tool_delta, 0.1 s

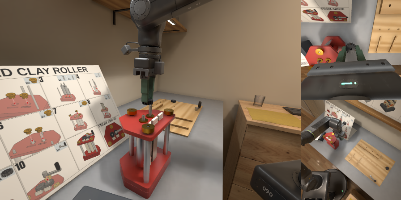R -4 115 433, 0 100 1, 39 -1 92, 30. Base. Camera 291, 1 28 96, 100 -4 0

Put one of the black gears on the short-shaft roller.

R483449470501499477490 B500500500
